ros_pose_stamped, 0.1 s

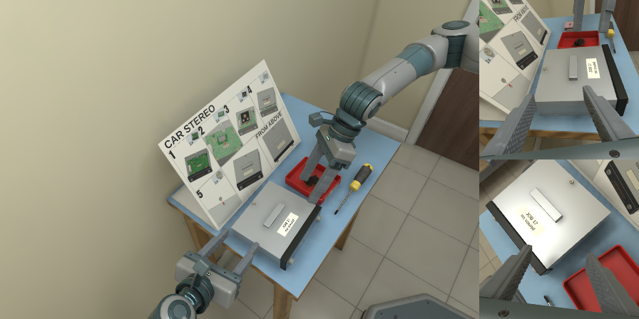R 573 -59 101, 18 42 -89, 62 -75 -23, 79. L 641 168 99, 9 -88 -47, -99 -10 0, 70. Base. Camera 406 423 815, 40 -50 -77, -82 -56 -7
right_pose: {position: {x: 0.5725, y: -0.0586, z: 0.1013}, orientation: {x: -0.923, y: -0.306, z: -0.155, w: 0.176}}
right_gripper: {position: 0.0791}
left_pose: {position: {x: 0.6411, y: 0.1677, z: 0.0995}, orientation: {x: 0.636, y: -0.574, z: 0.383, w: 0.346}}
left_gripper: {position: 0.0702}
base: {forward: 0.0000, left: 0.0000, turn_left: 0.000}

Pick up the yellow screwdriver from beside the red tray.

right_pose: {position: {x: 0.5452, y: -0.1047, z: 0.0991}, orientation: {x: -0.844, y: -0.419, z: -0.184, w: 0.280}}
right_gripper: {position: 0.0711}
left_pose: {position: {x: 0.6412, y: 0.1678, z: 0.0994}, orientation: {x: 0.636, y: -0.574, z: 0.383, w: 0.345}}
base: {forward: -0.0001, left: 0.0001, turn_left: 0.000}
